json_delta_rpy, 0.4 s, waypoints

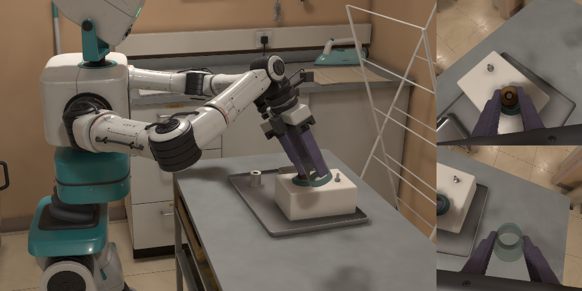R 566 -321 217, 44 -7 -89, 20 -96 18, 51. L 603 -120 132, 46 -30 -84, -55 -84 0, 30. Base. Camera 166 -1543 758, 13 92 -36, 99 -14 0

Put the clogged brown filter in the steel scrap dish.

{"right": {"position": {"x": -0.2, "y": 0.2, "z": 0.1}, "grip": 0.34}, "left": {"position": {"x": 0.6, "y": 3.9, "z": 63.9}, "rotation": {"roll": -0.1, "pitch": 0.0, "yaw": 0.0}, "grip": 0.20}}
